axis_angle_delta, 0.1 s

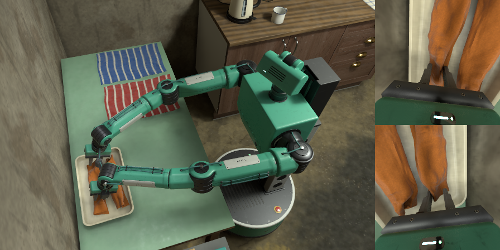R 888 -108 828, 35 2 -94, 94 0 35, 29. L 890 73 828, 35 -5 -94, -94 0 -35, 29. Base. Camera 721 729 2139, -20 -56 -80, -95 31 2

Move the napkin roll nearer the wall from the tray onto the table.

right position: -0.1 0.0 -0.1; gripper: 2.6
left position: -0.1 0.0 -0.1; gripper: 2.6
base: 0.0 0.0 0.0
